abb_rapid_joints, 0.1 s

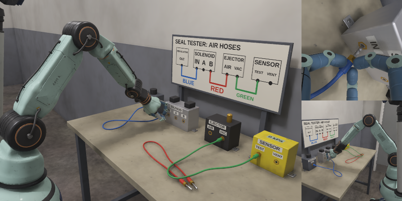R joints -7 24 107 59 -9 8, 623 46 902, 69 -4 -72, 30 -89 34, 11, tips 0 -17 132, 9 6 132, -11 7 132. Torso joints 196. Base. Camera -160 -843 1388, 59 75 -32, 79 -62 0
MoveAbsJ [-6.8,24.0,106.6,59.2,-9.2,8.4], vmax, fine, tool0;
g_MoveTo 11.3;
Set_thumb [0.0,-17.1,132.4];
Set_index [9.4,6.0,131.9];
Set_middle [-10.6,7.1,131.5];
Set_torso [196.0];
Set_base [0.0,0.0,0.0];

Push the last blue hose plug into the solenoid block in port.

MoveAbsJ [-6.7,24.5,105.8,60.7,-8.9,6.9], vmax, fine, tool0;
g_MoveTo 0.0;
Set_thumb [0.0,-10.6,128.0];
Set_index [9.2,6.0,131.8];
Set_middle [-6.0,-0.4,126.9];
